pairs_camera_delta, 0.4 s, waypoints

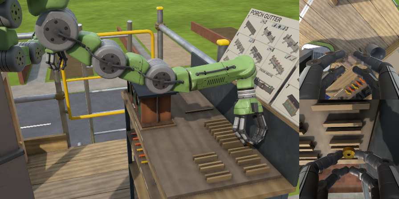R 355 143 1051, 12 99 3, 97 -12 21, 19, tips 18 -18 146, 18 17 146, -18 7 143, -18 -7 143. L -500 -173 1647, 2 90 43, 57 -37 74, 15, tips 18 15 146, 18 -16 146, -18 -16 146, -18 15 147. Base. Camera 685, -2 -90 -43

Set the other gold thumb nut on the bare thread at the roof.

R: position x=-1 y=-34 z=-16 grip=-15 thumb thumb_x=+0 thumb_y=+9 thumb_z=-3 index index_x=+0 index_y=-12 index_z=-4 middle middle_x=+0 middle_y=-2 middle_z=-1 ring ring_x=+0 ring_y=+1 ring_z=+0 | L: position x=-1 y=-34 z=-16 rotation rx=+0.0 ry=-0.1 rz=+0.0 thumb thumb_x=+0 thumb_y=+0 thumb_z=+0 index index_x=+0 index_y=+0 index_z=+0 middle middle_x=+0 middle_y=+0 middle_z=+0 ring ring_x=+0 ring_y=+0 ring_z=+0 | base forward=+0 left=+0 turn_left=+0.0
